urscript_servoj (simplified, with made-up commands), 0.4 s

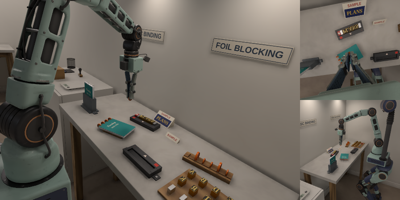R joints -24 14 1 100 -2 63 15, 456 191 183, 5 0 -100, 18 -98 1, 4. Torso joints 261. Base. Camera 13 -504 491, 59 72 -37, 80 -60 10
servoj([-0.4217, 0.2453, 0.0160, 1.7506, -0.0294, 1.0998, 0.2644])
rq_move(248)
set_torso([0.261])
set_base([0.000, 0.000, 0.0000])

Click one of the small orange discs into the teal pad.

servoj([-0.6212, 0.3041, 0.0915, 1.6082, -0.0767, 1.1724, 0.5924])
rq_move(255)
